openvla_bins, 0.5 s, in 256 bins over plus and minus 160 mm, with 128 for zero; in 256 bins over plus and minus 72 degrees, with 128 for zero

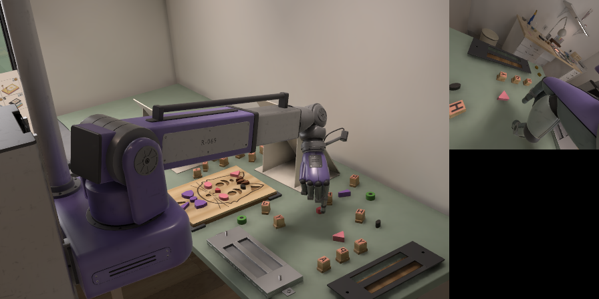R 257 141 1538, 9 90 42, -7 42 -90, 21, tips 15 20 122, 16 75 123, 6 36 87, -9 31 79, -18 32 70. Base. Camera 883, -9 -90 -42

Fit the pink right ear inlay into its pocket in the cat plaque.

159 161 107 132 164 144 58 128 128 128 128 128 128 128 128 128 128 128 128 128 128 128 128 128 128
